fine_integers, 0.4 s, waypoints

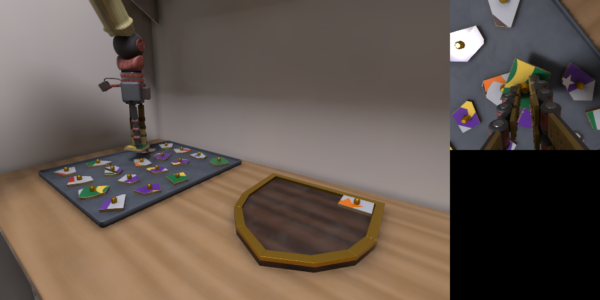R 680 74 77, 0 0 -100, 83 56 0, 11. Base. Camera 127 -460 265, 88 37 -29, 39 -92 1
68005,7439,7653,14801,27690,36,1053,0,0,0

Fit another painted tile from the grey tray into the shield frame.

68229,-9742,7805,8692,30170,-65,0,-1,6,3
